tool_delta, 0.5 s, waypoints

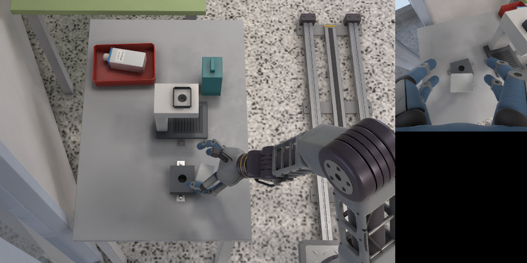R 27 1371 447, -69 70 19, 26 0 97, 90, tips 18 -53 147, 18 54 147, -18 54 147, -18 -54 147. Base. Camera 2292, 1 93 37, 100 -1 0

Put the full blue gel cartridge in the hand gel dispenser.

R447501529499490501468t500512500i500478500m500479500r500522500 B500500500
